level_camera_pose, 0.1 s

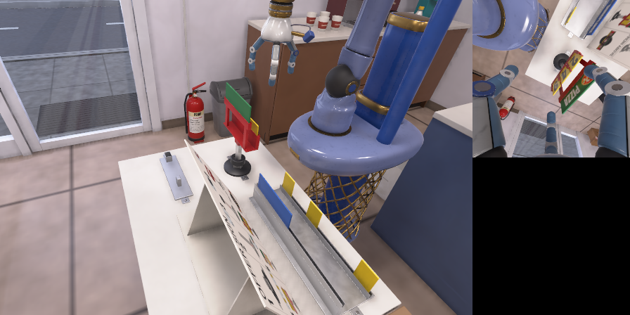R 120 303 787, 0 100 0, -91 0 -42, 115, tips 0 -66 147, 57 33 147, -57 33 147. Base. Camera 658, 3 62 78, 100 -5 0
R530576447500600500409500458115t500500500i500500500m500500500 B500500500

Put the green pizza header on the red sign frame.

R531576447500600500409500458142t500485499i514508499m486508499
